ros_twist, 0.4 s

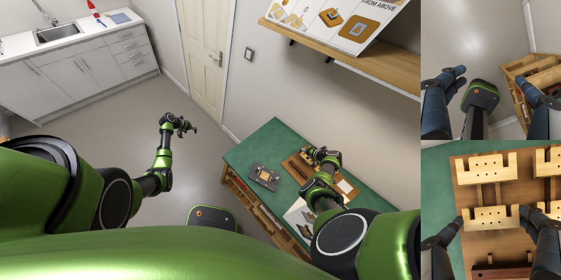R 597 -573 883, 21 -23 -95, -74 -67 0, 93, tips 0 -56 145, 12 55 146, -12 55 146. L 609 266 940, 17 -4 -99, 39 -91 11, 86, tips 0 52 146, 12 -51 147, -12 -51 147. Base. Head 10 59. Camera 101 11 1783, 50 9 -86, 18 -98 0

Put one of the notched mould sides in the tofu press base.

right_twist: {linear: {x: 0.000, y: 0.000, z: 0.000}, angular: {x: 0.00, y: 0.00, z: 0.00}}
right_gripper: {position: 0.077}
right_thumb: {thumb_x: 0.000, thumb_y: 0.023, thumb_z: 0.000}
right_index: {index_x: 0.000, index_y: -0.015, index_z: 0.003}
right_middle: {middle_x: 0.000, middle_y: -0.015, middle_z: 0.003}
left_twist: {linear: {x: 0.000, y: 0.000, z: 0.000}, angular: {x: 0.00, y: 0.00, z: 0.00}}
left_gripper: {position: 0.053}
left_thumb: {thumb_x: 0.000, thumb_y: -0.035, thumb_z: 0.000}
left_index: {index_x: 0.000, index_y: 0.034, index_z: 0.000}
left_middle: {middle_x: 0.000, middle_y: 0.034, middle_z: 0.000}
cmd_vel: {linear: {x: 0.000, y: 0.000}, angular: {z: 0.000}}
head: {pan: 0.00, tilt: 0.00}
